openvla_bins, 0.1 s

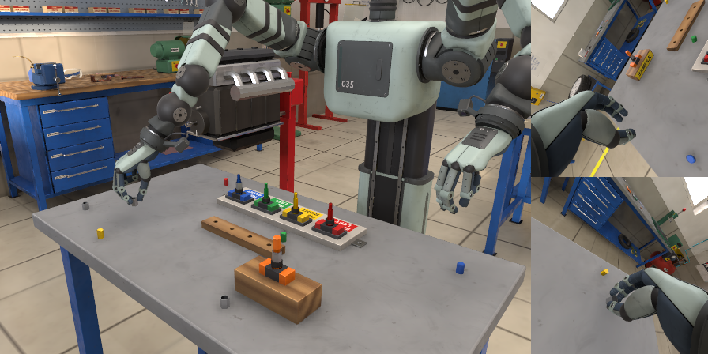R -275 43 912, 0 94 33, -94 12 -33, 7, tips 12 31 104, 20 51 105, 5 50 104, -8 34 48. L 289 38 655, 1 94 34, 84 -19 51, 22, tips 12 -22 105, 20 -56 105, 5 -56 105, -9 -34 55. Base. Camera 411, 0 -94 -34

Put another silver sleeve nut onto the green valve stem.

144 123 130 129 124 127 0 128 129 127 128 127 127 128 128 128 128 128 128 128 128 128 128 128 128 68 128 128 128 128 128 128 128 128 128 128 128 128 128 128 128
